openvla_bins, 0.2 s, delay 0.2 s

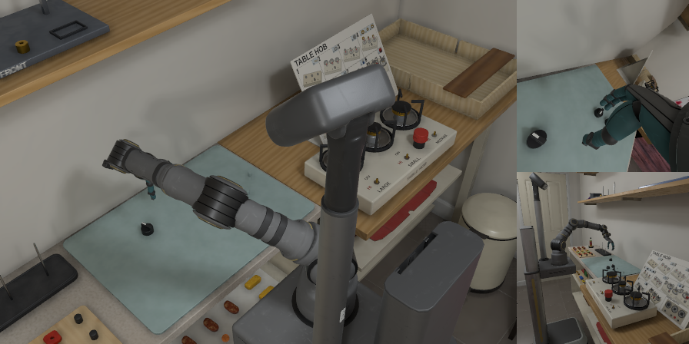R -250 39 1474, 3 75 67, 52 -58 63, 58, tips 12 4 105, 18 74 105, 4 75 106. Base. Camera 1159, -3 -75 -66

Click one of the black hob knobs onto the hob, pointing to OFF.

128 128 128 128 128 128 185 128 128 128 128 128 128 128 128 128 135 141 128
